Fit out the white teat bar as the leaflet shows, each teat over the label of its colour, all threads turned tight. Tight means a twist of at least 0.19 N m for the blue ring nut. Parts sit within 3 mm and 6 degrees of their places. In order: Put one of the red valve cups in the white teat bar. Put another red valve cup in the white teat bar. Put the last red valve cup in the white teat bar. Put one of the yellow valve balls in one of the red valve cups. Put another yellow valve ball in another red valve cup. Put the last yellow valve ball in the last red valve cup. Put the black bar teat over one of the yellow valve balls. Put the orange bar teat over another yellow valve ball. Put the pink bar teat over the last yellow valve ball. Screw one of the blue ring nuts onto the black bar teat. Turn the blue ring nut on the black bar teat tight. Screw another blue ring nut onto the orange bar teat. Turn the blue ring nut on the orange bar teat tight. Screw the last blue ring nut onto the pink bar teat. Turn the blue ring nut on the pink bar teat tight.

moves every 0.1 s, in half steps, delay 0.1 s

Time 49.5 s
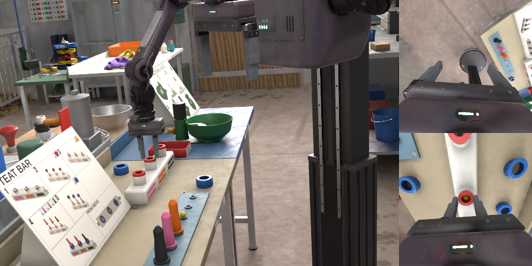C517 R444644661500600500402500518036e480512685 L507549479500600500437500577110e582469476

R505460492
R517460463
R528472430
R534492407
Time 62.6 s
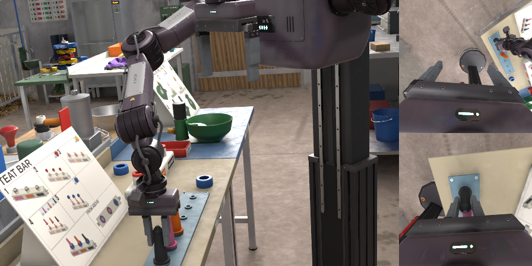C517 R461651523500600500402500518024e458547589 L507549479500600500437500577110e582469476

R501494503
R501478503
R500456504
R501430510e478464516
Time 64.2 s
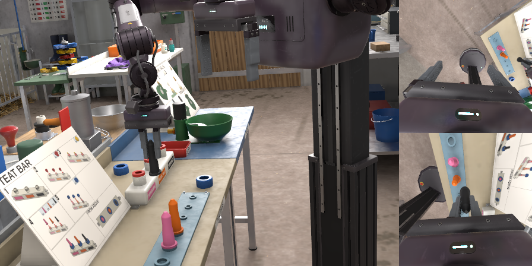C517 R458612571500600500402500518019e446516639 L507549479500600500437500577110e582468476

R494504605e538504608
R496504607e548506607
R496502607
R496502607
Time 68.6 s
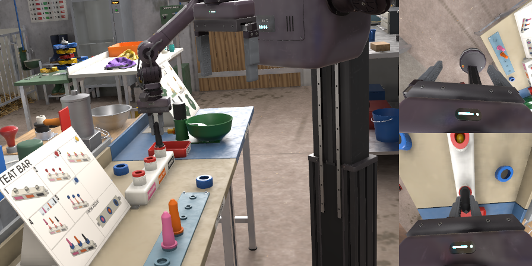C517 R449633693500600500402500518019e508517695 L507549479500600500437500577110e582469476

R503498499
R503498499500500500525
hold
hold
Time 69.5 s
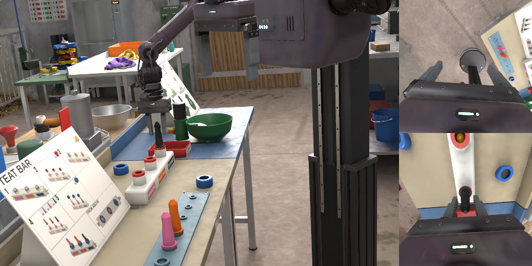C517 R449633693500600500402500518044e508517695 L507549479500600500437500577110e582469476

R503494499
R503476499
R503454499
R503428495
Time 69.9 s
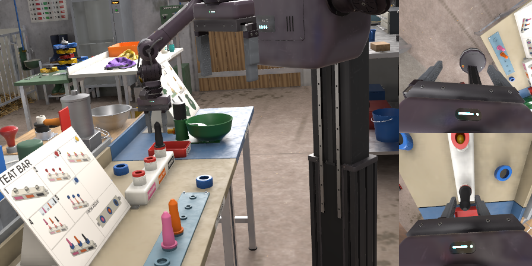C517 R449628693500600500402500518044e510515695 L507549479500600500437500577110e582469476

R505414484e534476503
R509438449e525492502
R515472414
R515496395
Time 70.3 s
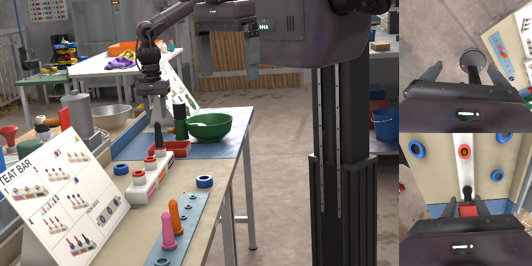C517 R451616682500600500402500518044e515512695 L507549479500600500437500577110e582469476

R514508393
R517512392e468516498
R519512393e460518496
R519512393e448518492
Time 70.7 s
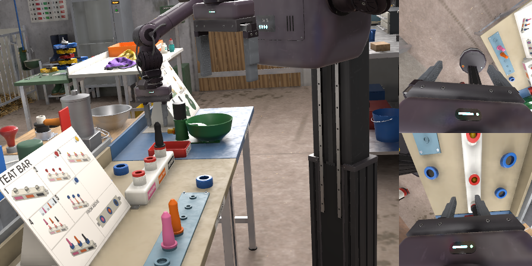C517 R453618662500600500402500519044e511513695 L507549479500600500437500577110e581469476

R521512394e434516488
R517510392e420514480
R517512392e410516470
R517512392
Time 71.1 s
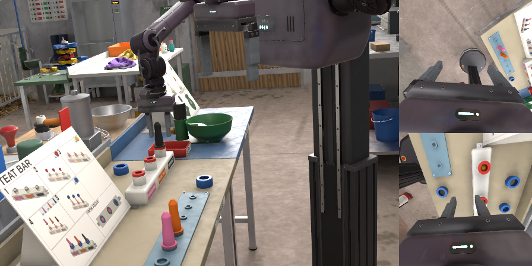C517 R457621635500600501402500518044e492518691 L507549479500600500437500577110e582469476

R518512395
R518512395
R519510393
R519510393
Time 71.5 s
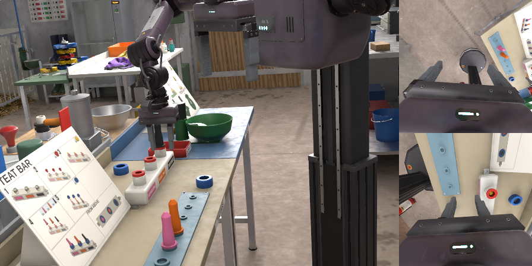C517 R461624611500600500402500518044e469519676 L507549479500600500437500577110e582469476

R519512393e404504390
R517512392
R516510394
R519510393
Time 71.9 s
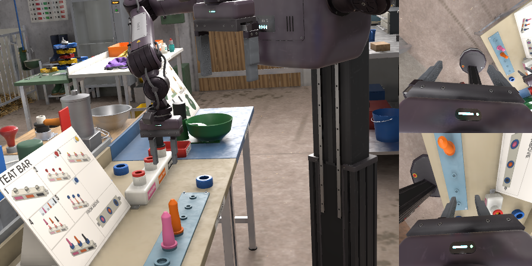C517 R464627588500600500402500518044e451521651 L507549479500600500437500577110e582469476

R518510395
R518512402e474512388
R514510412
R511512435
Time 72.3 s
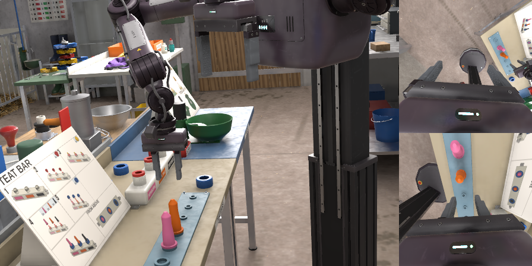C517 R467630565500600500402500519044e445525626 L507549479500600500437500577110e582469476

R508514462
R505512482
R502508494
R500504500
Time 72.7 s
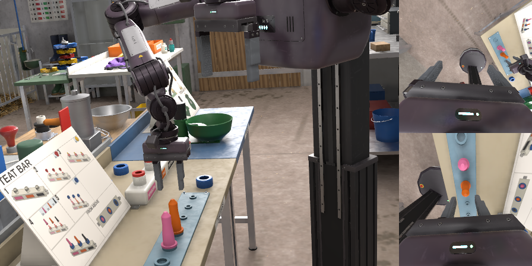C517 R468633560500600500402500518044e445527620 L507549479500600500437500577110e582469476

R502500501500502500500
hold
hold
hold
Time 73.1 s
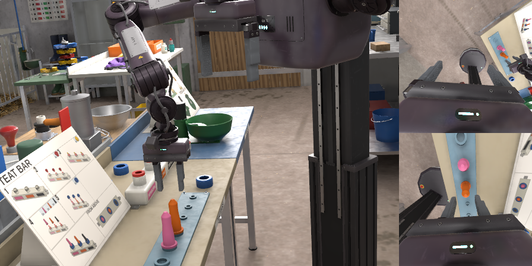C517 R468633559500600500402500519044e445527620 L507549479500600500437500577110e582469476

hold
R501500503
R500500504
hold
hold
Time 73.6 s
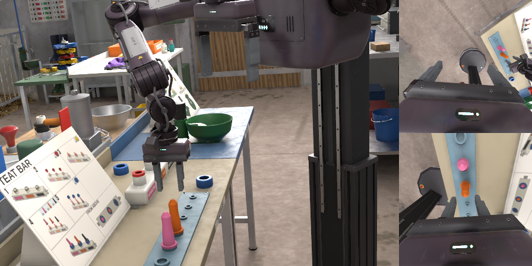C517 R468633560500600500402500519044e445527620 L507549479500600500437500577110e582469476

hold
R503520502
R502544504
R502564504
R502572501e507532478
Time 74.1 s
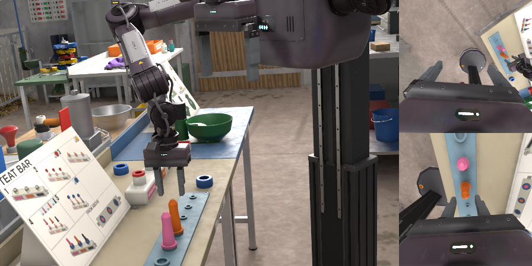C517 R468640560500600500402500519044e446532619 L507549479500600500437500577110e582469476

R502558501
R502536501
R502516501
hold
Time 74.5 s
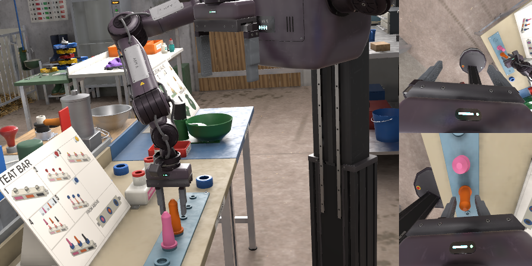C517 R468651560500600501402500519044e447536616 L507549479500600500437500577110e582469476

hold
hold
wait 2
R501498503499500502472
hold
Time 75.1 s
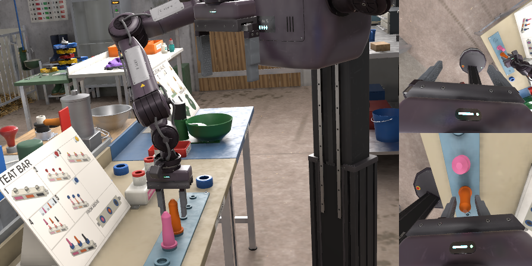C517 R468651560500600500402500519044e447536616 L507549479500600500437500577110e582469476

hold
hold
hold
hold
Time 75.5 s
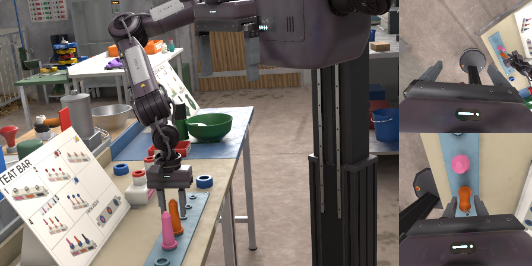C517 R468651560499600500402500519027e447536616 L507549479500600500437500577110e582469476

R502500501
hold
R502488501
R502468501
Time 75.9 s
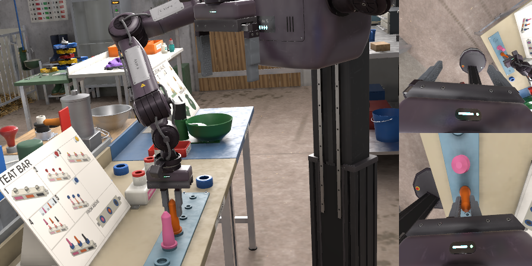C517 R468651560499600500402499519020e447536616 L507549479500600500437500577110e582469476

R498450518
R491442547
R484446573e496458581
R479460591e505462596
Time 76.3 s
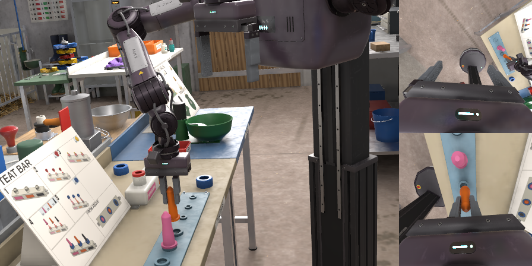C517 R466640567499600500402499519019e446528629 L507549479500600500437500577110e582469476

R479472603e517470606
R478476605e528472611
R477476602
R477476602
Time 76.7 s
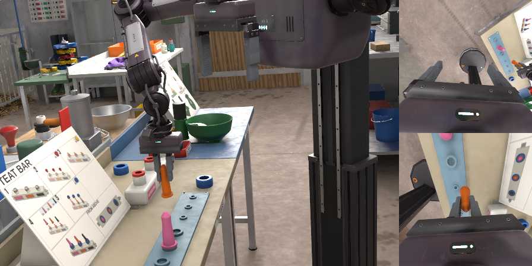C517 R461634589499600499402499519019e452522654 L507549479500600500437500577110e582469476

R477476602
R479476603
R479476603500500500500
R477474602
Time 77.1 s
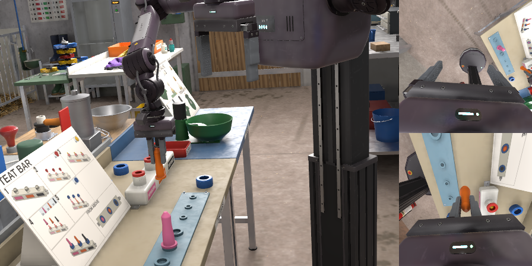C517 R456629612500600500402500519019e470519677 L507549479500600500437500577110e582469476

R478474600e589498565
R478476600e588506552
R478476600
R477474602
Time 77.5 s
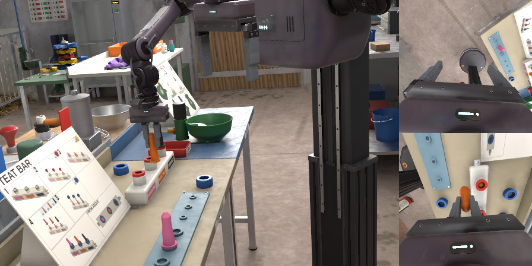C517 R450623634500600499402500519019e490519690 L507549479500600500437500577110e582469476

R479476599
R479478591
R486484574e532496509
R490494548e518504505
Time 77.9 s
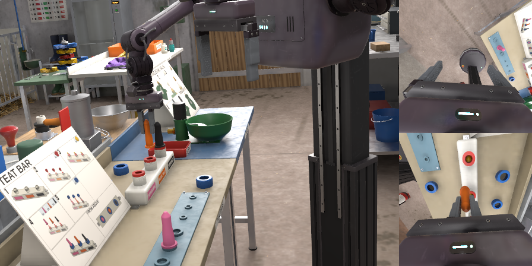C517 R446619653500600499402500519019e499517693 L507549479500600500437500577110e582469476

R494502527e502500501
R499506516e496496500
R502506508e497502498
hold
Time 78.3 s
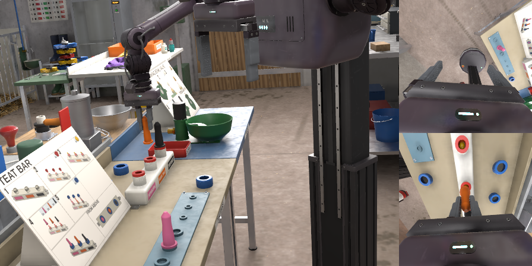C517 R444619661500600500402500519019e502517694 L507549479500600500437500577110e582469476

R503498499
hold
hold
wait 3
R504498498
